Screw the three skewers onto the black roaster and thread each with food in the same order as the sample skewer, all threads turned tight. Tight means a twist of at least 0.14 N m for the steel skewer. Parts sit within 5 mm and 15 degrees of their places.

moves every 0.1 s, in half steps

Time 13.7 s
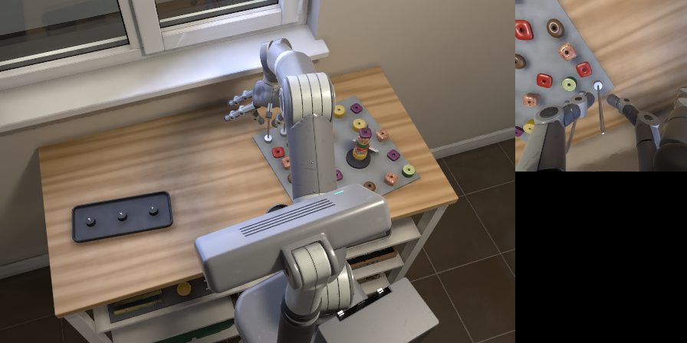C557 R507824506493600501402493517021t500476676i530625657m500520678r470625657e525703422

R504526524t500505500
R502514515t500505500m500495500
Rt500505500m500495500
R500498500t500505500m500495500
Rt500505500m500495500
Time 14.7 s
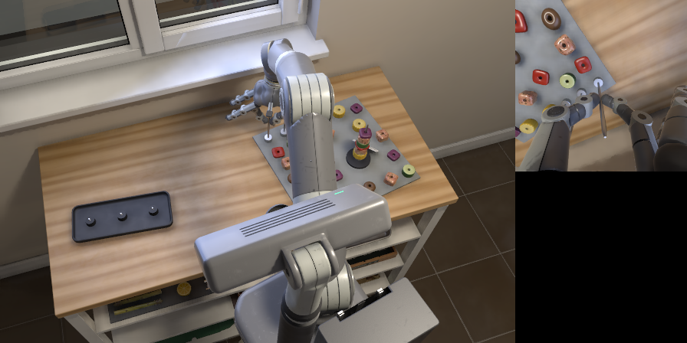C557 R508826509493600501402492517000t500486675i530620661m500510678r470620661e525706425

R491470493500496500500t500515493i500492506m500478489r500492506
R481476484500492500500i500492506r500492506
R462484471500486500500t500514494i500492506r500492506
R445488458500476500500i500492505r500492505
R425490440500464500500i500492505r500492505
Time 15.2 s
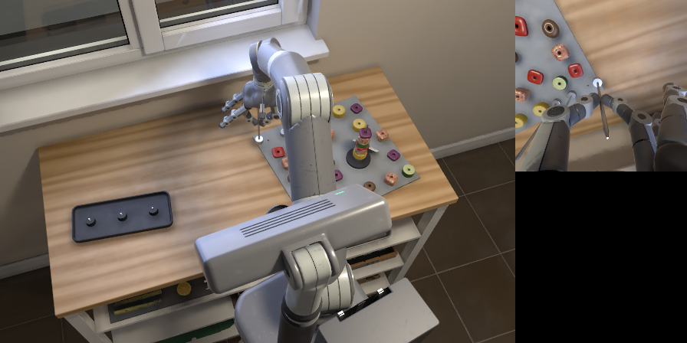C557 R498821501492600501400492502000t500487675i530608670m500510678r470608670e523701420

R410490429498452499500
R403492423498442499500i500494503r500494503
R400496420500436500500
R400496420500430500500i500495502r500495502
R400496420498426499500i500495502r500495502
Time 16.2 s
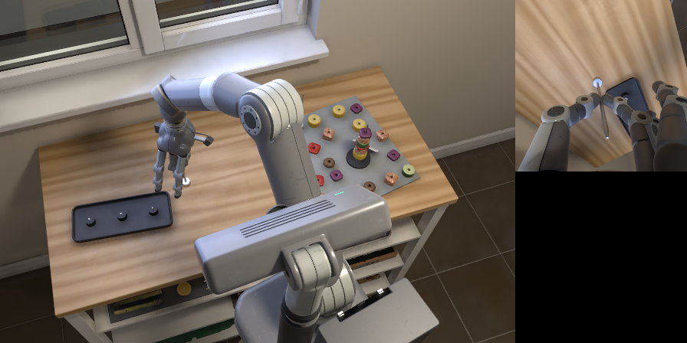C557 R444819460497600492467492406000t500487675i530595676m500510678r470595676e506695409

R401498423500442500500
R410500429499454502500
R425500440499464502500
R444500455500476500500
R463500469500486500500
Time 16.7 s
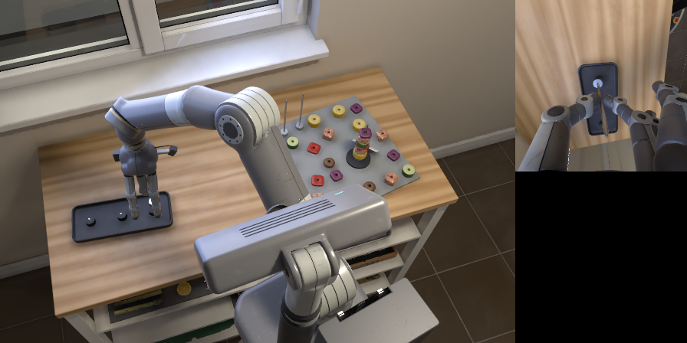C557 R420819442501600492509492401000t500487675i530595676m500510678r470595676e495699407

R480498484499494502500
hold
hold
hold
R504510501
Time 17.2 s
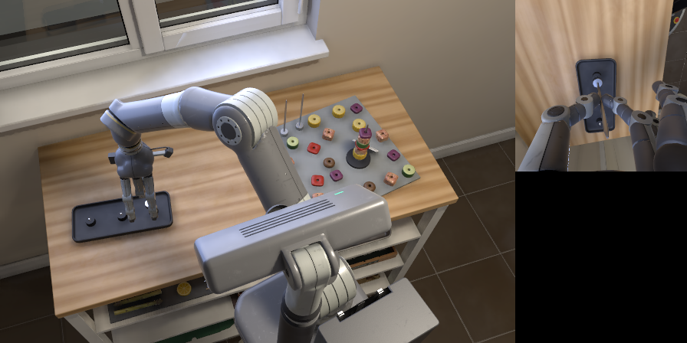C557 R419819440501600492511492401000t500487675i530595676m500510678r470595676e494700407

R508520500
R506522502
R502516501500498500500
R500508500
R500502500
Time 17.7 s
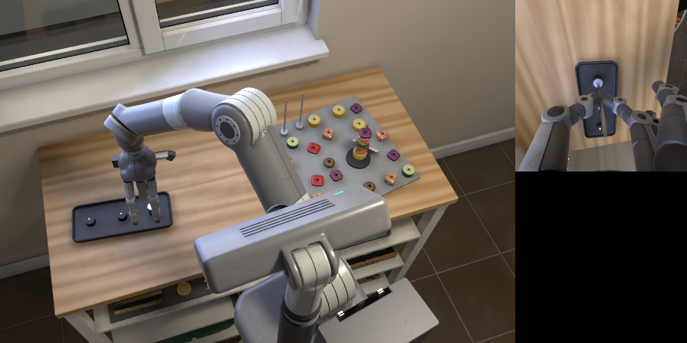C557 R420823441501600492512492401000t500486675i530595676m500509677r470595676e493701408

hold
hold
R498498499508536500500
R496498499517572499500
R498498499513588497500
R498498501504598499500
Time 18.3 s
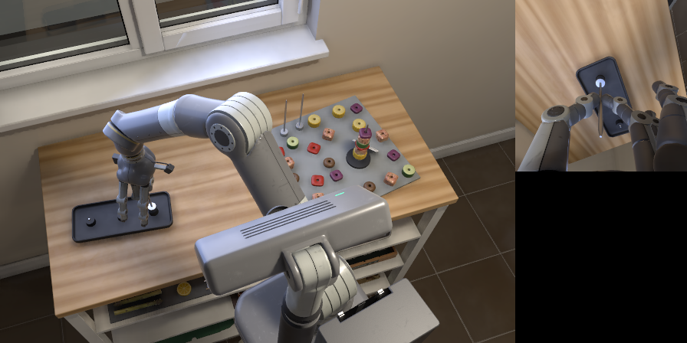C557 R420823441500600499476499403000t500486675i530595676m500509678r470595676e491698402

R498498501502604501500
R498498501502606501500
R499498502500608500500
R499498504500608500500
R499498504500608500500
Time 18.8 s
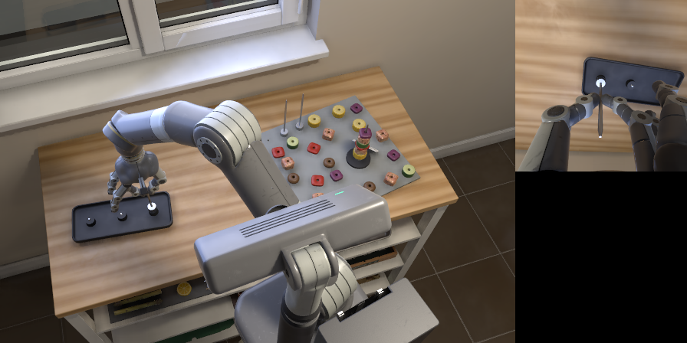C557 R419823441500600500402500480000t500486676i530595676m500509677r470595676e485697395

R499498502500608500500
R501498502500610500500
R501498502500608500500e476502466
R501498502500608500500
R502498501500608500500
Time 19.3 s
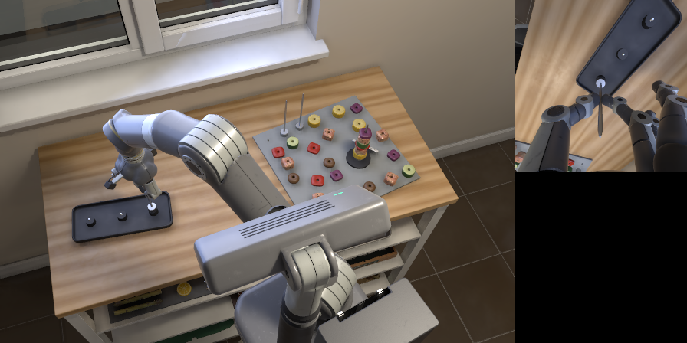C557 R419823441500600500435500576000t500486676i530595676m500509678r470595676e479697387

R502498501500608500500
R502498501501608498500
R502498501501608498500
R502498501500610500500
R502498499500612500500
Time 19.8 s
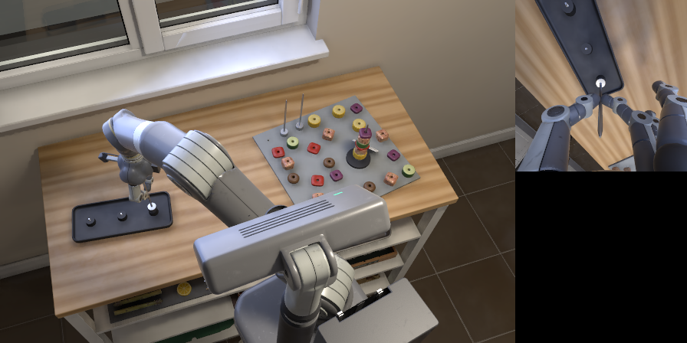C557 R419823441500600500535500594000t500486676i530595676m500509678r470595676e473699379

R502498499500614500500
R501498498500614500500
R501498498500614500500
R501498498500612500500
R501498498500612500500
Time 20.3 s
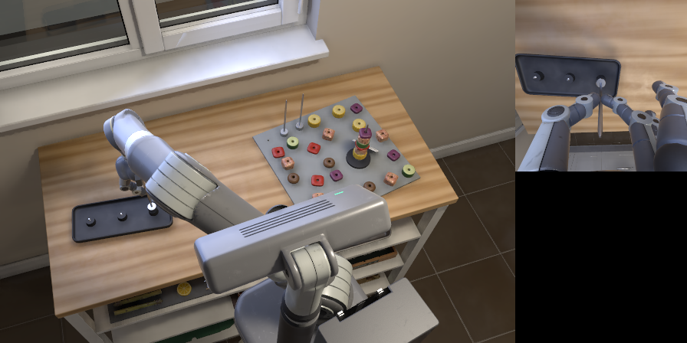C557 R420823441500600500598500521000t500486675i530595676m500510678r470595676e465703370

R499498498500614500500t500511495m500483492
R499498498500614500500t500504499m500494498
R499498498500604500500t500499500m500501500e466532459
R498498499500566500500t500498500m500502500
R498500499501518498500t500497499m500502499
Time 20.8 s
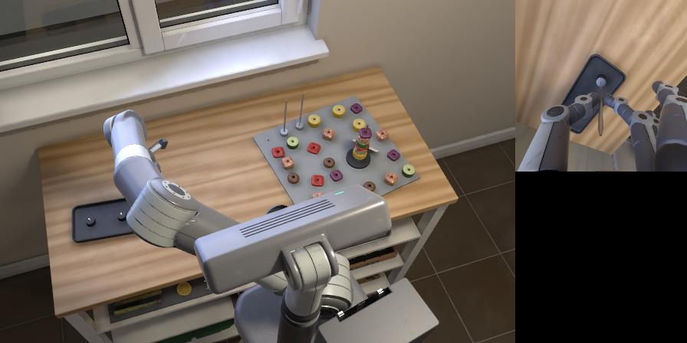C557 R419823441499600500566500425004t500485676i530595676m500512678r470595676e457710361

R503500503501458498500t500496499m500503499
R504500501500408500500t500497500
R502500501500390500500
R500500500500388500500i500512494m500502500r500512494
R500500500500386500500i500520489r500520489
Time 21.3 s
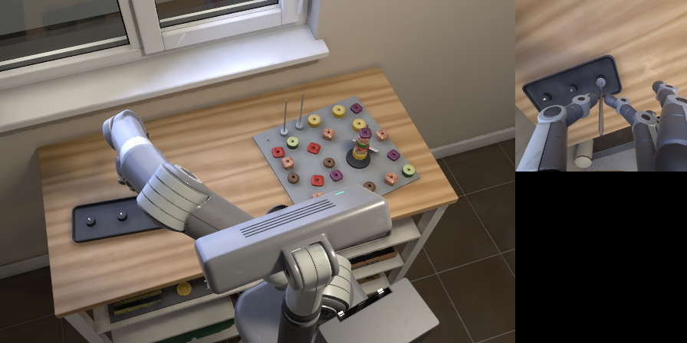C557 R419823441500600500600500493010t500482675i530598675m500515677r470598675e463704368

R500498500499386502500i500520488r500520488
R502498501499388502500i500515489r500516489
R501498502500388500500t500499500i500510492r500510492
R500500500500388500500i500507494r500506494
R498500499500388500500r500504497
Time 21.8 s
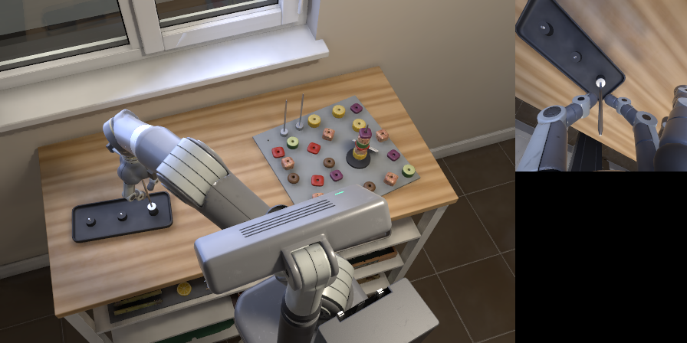C557 R419823441500600501560500580012t500481676i530621660m500516677r470622660e472699377

R500498500498390499500i500502498
R499498502498388499500
R500500500500388500500
R500500500500388500500
R502500501500392500500
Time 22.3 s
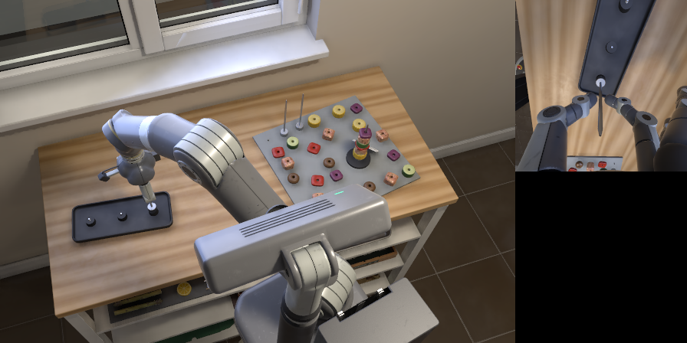C557 R419823441500600500456500590012t500481676i530624657m500516677r470625657e478697386

R502500501500394500500
R500500500500394500500
R500500500498394499500
R500500500498394499500
R500500500500394500500
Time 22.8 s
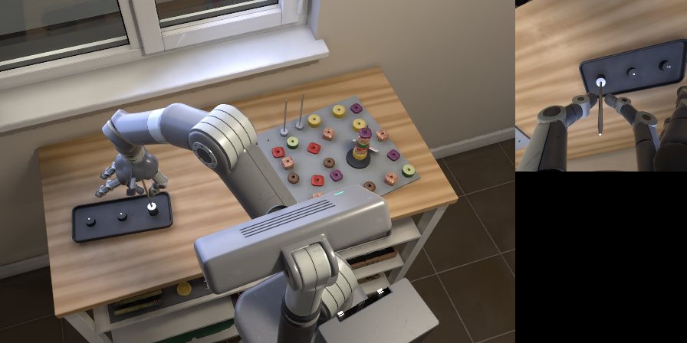C557 R419823441500600500400500496012t500481676i530624657m500516677r470624657e485697394

R501500498500394500500
R501500498500394500500
R500500500500394500500
R502500501500394500500e515504521
R502500501500394500500t500504500m500496500
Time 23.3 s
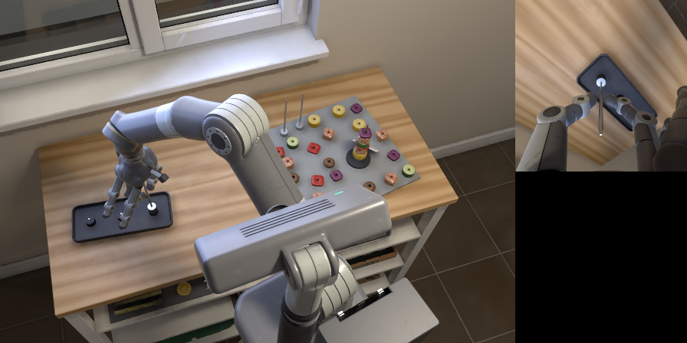C557 R419823441500600500444500417012t500481676i530624657m500516677r470624657e490697401

R500500500500394500500
R499500502500414500500t500504500
R499500502500458500500t500504500m500496500
Rt500504500m500501500
Rt500504500m500501500
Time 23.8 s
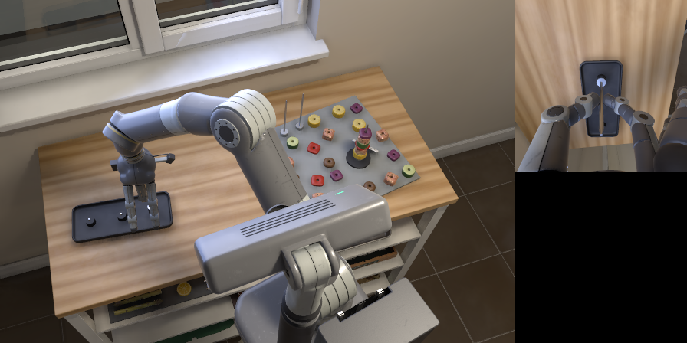C557 R419823441500600500512500401004t500486676i530624657m500513678r470624657e493699405

Rt500502499m500496498
Rt500506497i500495504m500486495r500495504
Rt500511494i500493506m500478490r500493506
R501498498500522500500t500513494i500492506m500477490r500493506
R500498500500564500500i500492506r500492506
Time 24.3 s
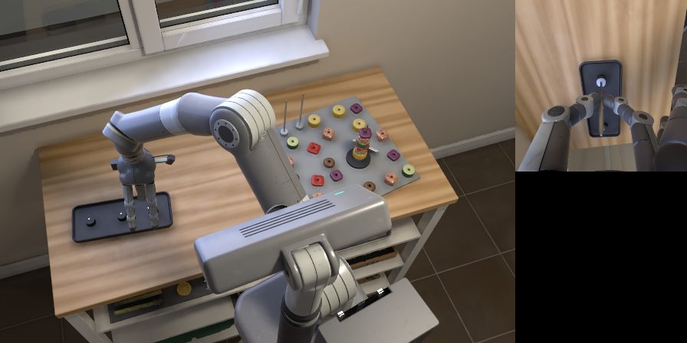C557 R419823441500600500509500400000t500487675i530619661m500511677r470619661e493698404

R500498500500596500500t500513494i500492506m500479490r500492506
R500498500500606500500i500492505r500492506
R500498500500606500500i500492505r500492505
R501498498500606500500i500492505r500492505
R501498498500606500500i500492505
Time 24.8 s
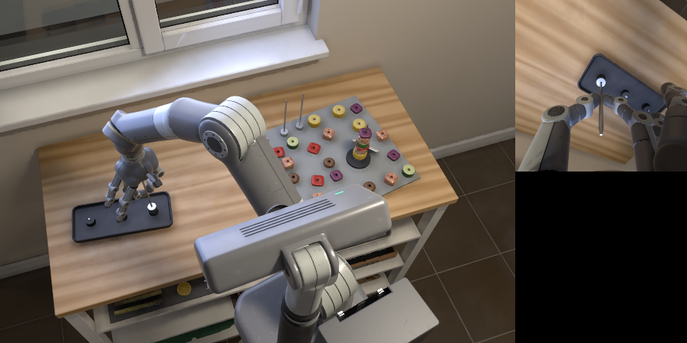C557 R419823441500600500419500442000t500487675i530606670m500510677r470606671e488697398

R499498498500606500500i500492504r500494503
R498498499500606500500i500492504
R498498499500606500500i500494503r500496502
R498498499500606500500r500496502e476500466
R498498499500608500500
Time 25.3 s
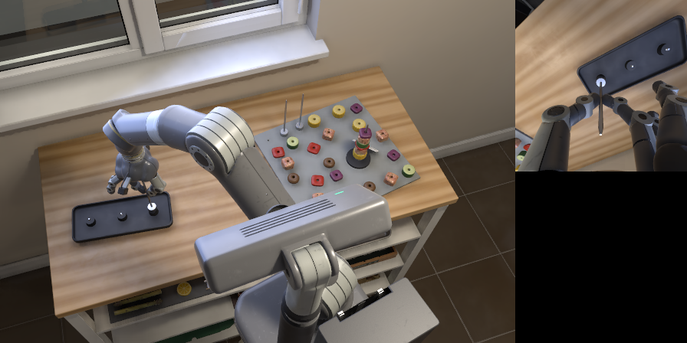C557 R419823441500600500409500540000t500487675i530595676m500510677r470599675e482697390

R499498498500610500500
R500498500500612500500r500497501
R498498499500612500500
R498498499500612500500
R498498499500612500500
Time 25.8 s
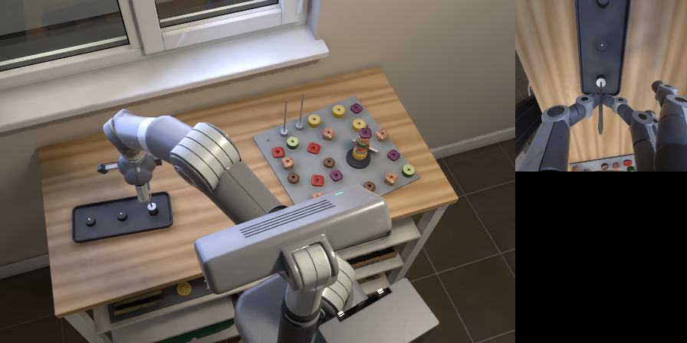C557 R419823441500600500494500600000t500487675i530595676m500510677r470595676e476697383

R498498499500610500500
R498498499500610500500
R498498499501612498500
R498498499501612498500
R500498500500612500500
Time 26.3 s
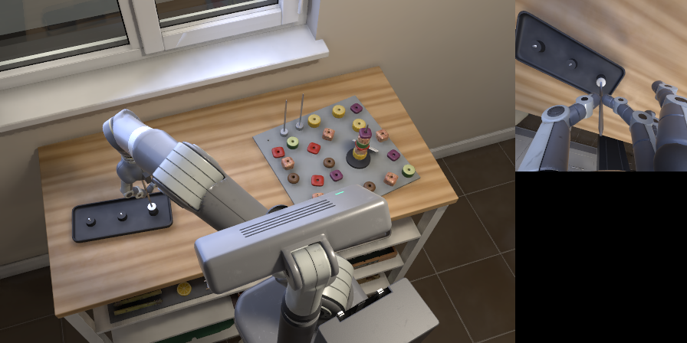C557 R419823441500600500585500552000t500487675i530595676m500510677r470595676e468701374

R500498500500612500500
R500498500502612501500
R500498500502610501500t500511495m500484493e466526457
R500498500500610500500t500504498m500494497
R500498500500608500500t500499500m500501500
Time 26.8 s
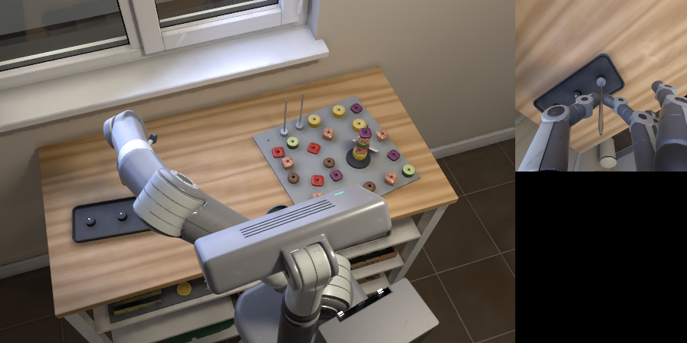C557 R419823441500600500586500448001t500487675i530595676m500511677r470595676e460707364

R500498500500572500500t500498500m500502500
Rt500497500m500502500
R502502501501462498500t500497500m500502500
R502502501501410498500
R501500502500390500500t500498500i500511494m500502500r500511494
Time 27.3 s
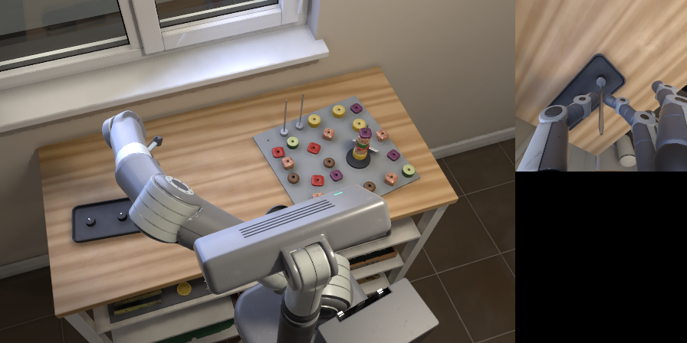C557 R419823441500600500586500449008t500483675i530595676m500514678r470595676e460707363

R502498501500388500500i500517491m500502500r500519489
R500498500500388500500t500499500i500517490m500502500r500520488
R500498500498388499500t500499500i500516489r500517488
R500500500498388499500i500513490r500511492
R500500500499388502500i500510492r500508494
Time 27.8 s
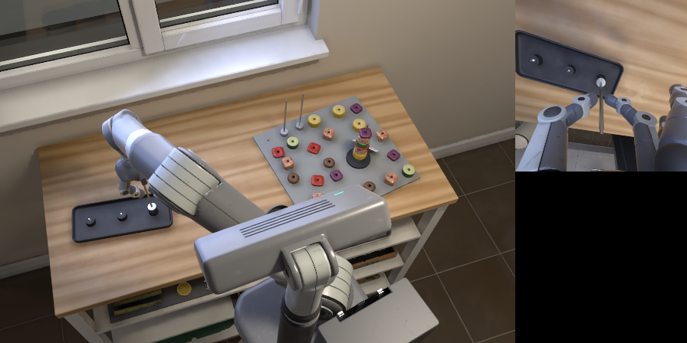C557 R419823441501600500590499544011t500482675i530617664m500516678r470618662e468701374

R500498500499388502500
R502498501500388500500
R500500500500388500500r500500499
R500500500498388499500i500501499
R500500500498388499500r500502498
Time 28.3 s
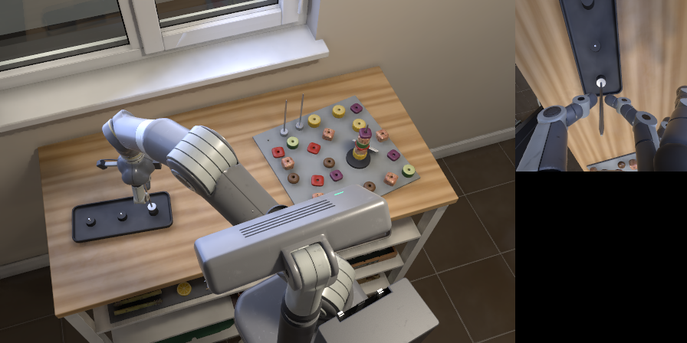C557 R419823441500600500501500600012t500481675i530624658m500516678r470623659e476697383

R499500502500390500500
R500498500500392500500
R501498498500392500500
R502500501500392500500
R502502501498394499500
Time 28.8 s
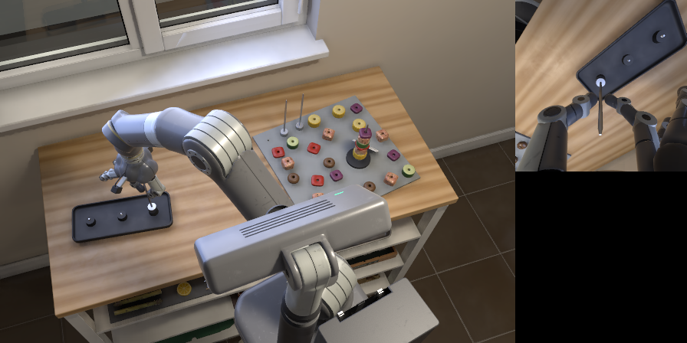C557 R419823441500600501408500539012t500481675i530624657m500516678r470623658e482696391

R500500500498394499500
R500500500500394500500
R500500500500394500500
R500500500500394500500
R500500500500394500500e515502521
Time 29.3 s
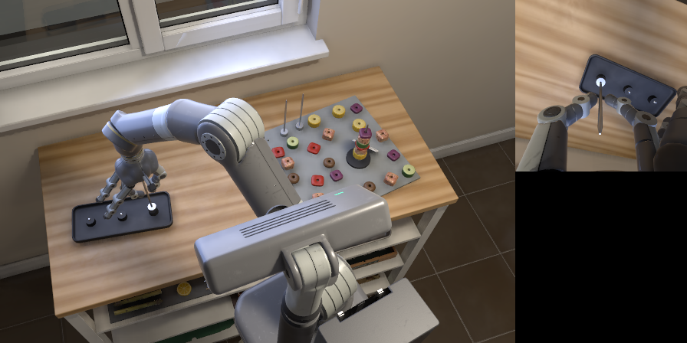C557 R419823441500600500420500440012t500481675i530624657m500516678r470623658e488697398

R502500501500394500500
R501500498500394500500t500504500m500496500r500501499
R500500500500396500500
R500500500500412500500t500504500m500496500
R500500500500454500500t500504500m500495500r500502498
